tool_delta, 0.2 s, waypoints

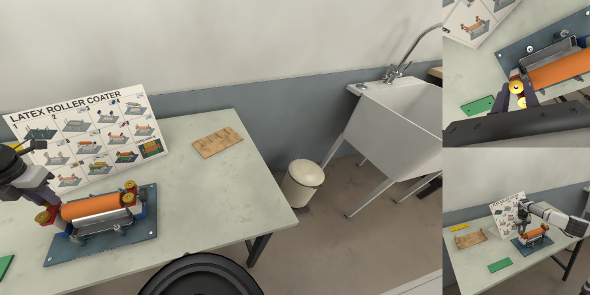R -474 442 237, 0 100 0, 100 0 6, 27. Base. Head -15 45. Camera 580, 0 71 71, 100 0 0

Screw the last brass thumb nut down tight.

R500500500500500523491 B500500500
